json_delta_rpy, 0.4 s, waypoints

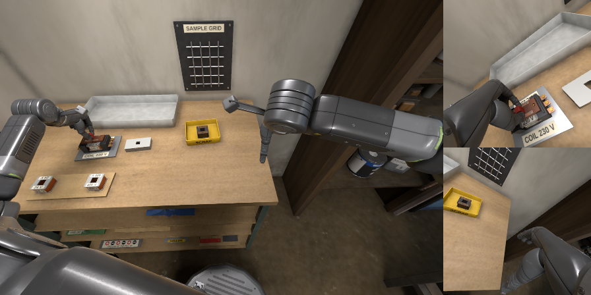R 436 10 220, 0 0 -100, 100 0 0, 96, tips 15 -12 123, 21 106 124, 4 106 125, -13 107 122, -28 104 102. L 410 684 84, 0 0 -100, -89 -45 0, 3, tips 15 -32 124, 16 -56 126, 7 -45 63, -10 -43 56, -22 -42 51. Base. Camera 71 27 591, 63 20 -75, 30 -95 0

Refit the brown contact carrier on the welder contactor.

{"right": {"position": {"x": 0.0, "y": -0.1, "z": 0.0}}, "left": {"position": {"x": 0.0, "y": 0.1, "z": -3.9}, "grip": 0.00, "thumb": {"thumb_x": -0.9, "thumb_y": 0.2, "thumb_z": 0.0}, "index": {"index_x": 0.0, "index_y": 0.2, "index_z": 1.0}, "middle": {"middle_x": 0.0, "middle_y": 0.0, "middle_z": -0.1}, "ring": {"ring_x": -0.3, "ring_y": 0.6, "ring_z": 0.1}, "little": {"little_x": 0.3, "little_y": 0.0, "little_z": -0.1}}}
